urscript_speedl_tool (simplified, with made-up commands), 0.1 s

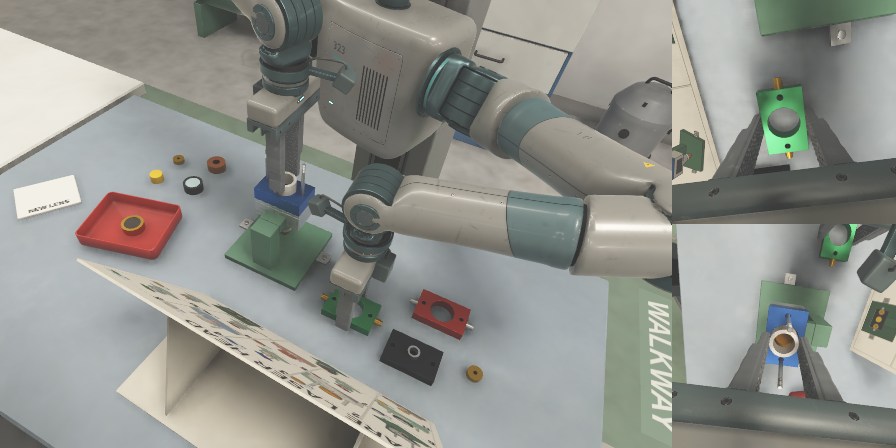R -41 475 545, 0 100 0, -44 0 -90, 39. L 85 630 394, 0 100 0, 44 0 90, 55. Camera 1495, 7 73 68, 100 -9 0

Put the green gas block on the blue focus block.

right: speedl(in_tool([-0.001, 0.001, 0.032, 0.00, 0.00, 0.00]), a=5)
right: rq_move(197)
left: speedl(in_tool([0.000, 0.000, 0.000, 0.00, 0.00, 0.00]), a=5)
left: rq_move(165)
